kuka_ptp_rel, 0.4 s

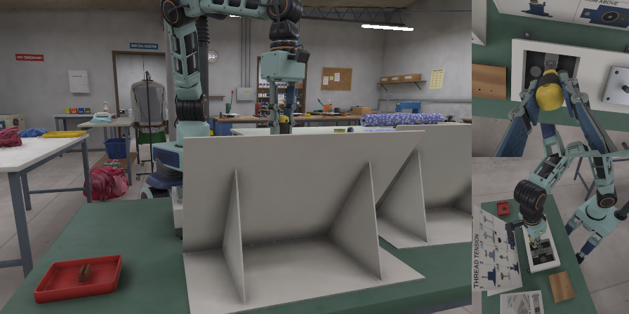R joints 51 31 60 90 -27 75 19, 520 -78 244, 0 0 -100, -12 -99 0, 30. Torso joints 359. Base. Camera 960 -654 318, -71 68 -20, 69 72 0

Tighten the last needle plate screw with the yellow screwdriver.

PTP_REL {A1 -6.14, A2 -4.51, A3 -11.30, A4 0.34, A5 6.91, A6 -2.33, A7 45.19}
GRIP(1.3)
SET_torso({t1 -1.0})
